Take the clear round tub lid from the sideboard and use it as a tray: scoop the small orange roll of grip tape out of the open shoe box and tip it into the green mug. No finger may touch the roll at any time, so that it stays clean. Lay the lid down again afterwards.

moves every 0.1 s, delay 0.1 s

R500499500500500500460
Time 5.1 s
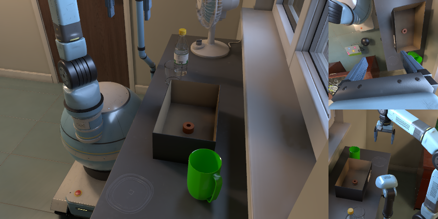C538 R475573446500600500598500481094e403537527

R501504496500497500460
R501512488500493500460
R503525477500486500460
R504537466500480500460
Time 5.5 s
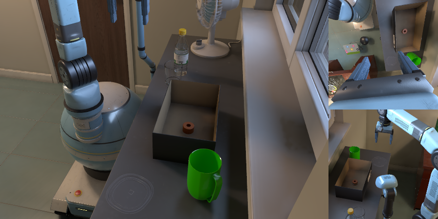C538 R476578441500600500600500492071e405537524

R505545459500476500460
R505547457500474500468
R505548457500474500500
R505548456499474500500
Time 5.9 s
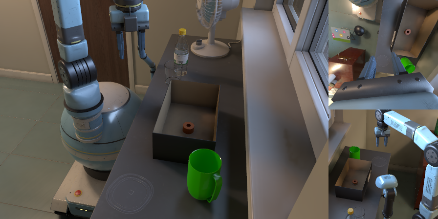C538 R478598423500600501596500528035e413538512

R505548456499474500500
R506548456499474500500
R506548456500474499500
R505548459500475499500
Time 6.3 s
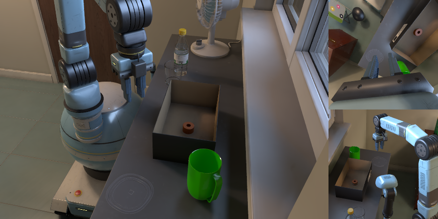C538 R480620404500600501578500562030e422542496

R504548463499478500500
R504549470499481500500
R503549477499485500500
R502549482499489500500
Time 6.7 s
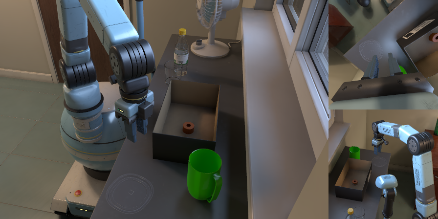C538 R482641390500600500558500582030e429547481

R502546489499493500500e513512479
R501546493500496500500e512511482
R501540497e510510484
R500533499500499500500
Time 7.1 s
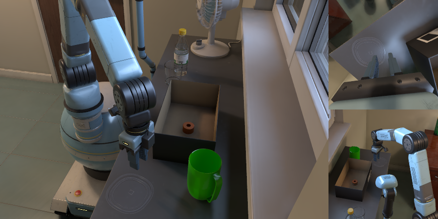C538 R482661386500600501551500586030e434552472

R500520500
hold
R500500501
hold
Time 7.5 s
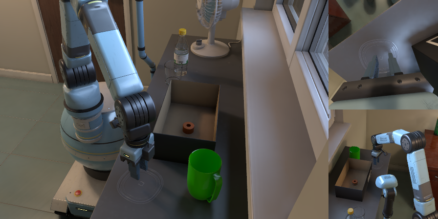C538 R482667386500600500551500586030e435554470

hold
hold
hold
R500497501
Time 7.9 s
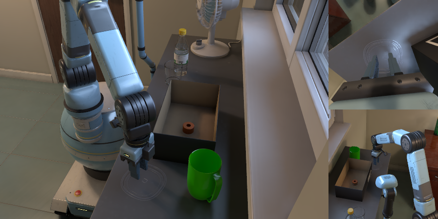C538 R482667386500600500551500586030e435554470

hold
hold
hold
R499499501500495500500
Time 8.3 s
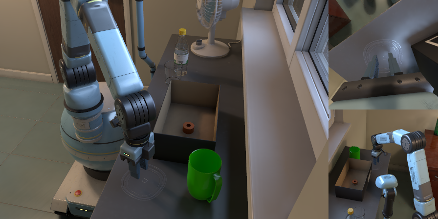C538 R482666386500600500551500586030e434553471

R498499502500489500500
R497499502500485500500
R496500502500483500500
R496501502500482500500
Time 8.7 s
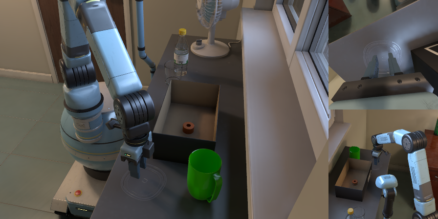C538 R481667387500600500533500594030e432553470

R496500503500482500500
R496500503500482500500
R496500503500482500500
R496501502500482500500
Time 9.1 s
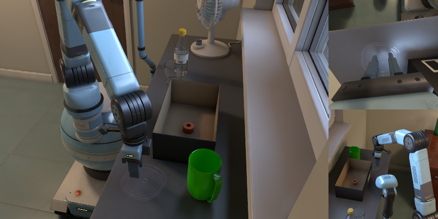C538 R479667388500600500507500600030e430553470

R497500503500481500500
R497500503500481500500
R496500503500482500500
R496500502500482500500
